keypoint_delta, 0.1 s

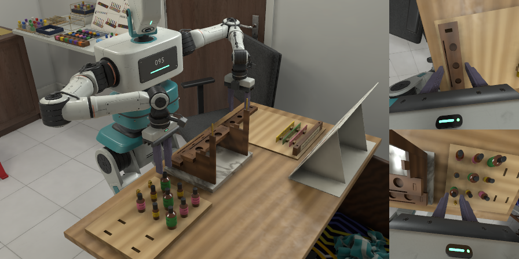R -128 801 1126, 0 100 0, -60 0 -80, 34. L 174 870 1644, 0 100 0, 80 0 -60, 69. Base. Camera 922, -2 51 86, 100 3 0

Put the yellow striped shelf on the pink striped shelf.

R500500500 L501508500 B500500500
